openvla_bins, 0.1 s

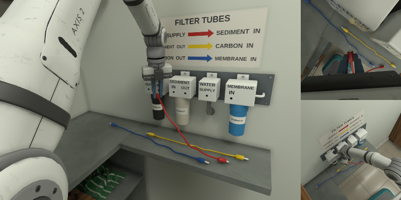R 29 -22 756, 5 91 42, 98 -12 14, 14. Camera 483, -6 -93 -35

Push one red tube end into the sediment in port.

131 129 126 130 140 132 1
